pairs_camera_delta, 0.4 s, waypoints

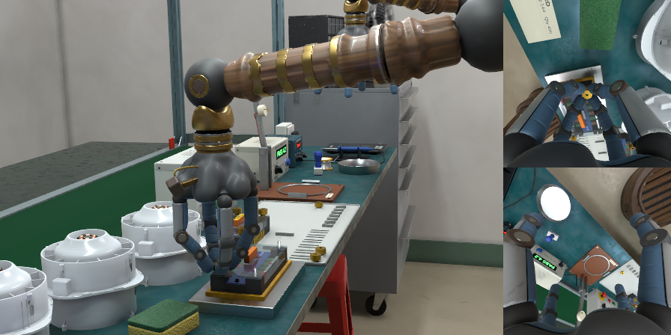R 299 -227 1976, 3 98 19, -32 18 -93, 195, tips 0 -110 179, 109 0 179, 0 109 179, -109 0 179. L -53 150 1104, 3 98 18, -96 8 -27, 16, tips 0 18 179, 18 0 179, 0 -18 179, -18 0 179. Base. Camera 426, -3 -98 -18

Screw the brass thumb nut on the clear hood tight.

R: position x=+0 y=+0 z=+1 rotation rx=-0.1 ry=+0.0 rz=+0.0 thumb thumb_x=+0 thumb_y=+0 thumb_z=+0 middle middle_x=+0 middle_y=+0 middle_z=+0 ring ring_x=+0 ring_y=+0 ring_z=+0 | L: position x=+0 y=-1 z=+0 rotation rx=+0.9 ry=+27.7 rz=+5.6 grip=-15 thumb thumb_x=+0 thumb_y=-8 thumb_z=-4 index index_x=-13 index_y=+1 index_z=-7 middle middle_x=+2 middle_y=+13 middle_z=-6 ring ring_x=+13 ring_y=-1 ring_z=-7 | base forward=+0 left=+0 turn_left=-0.1
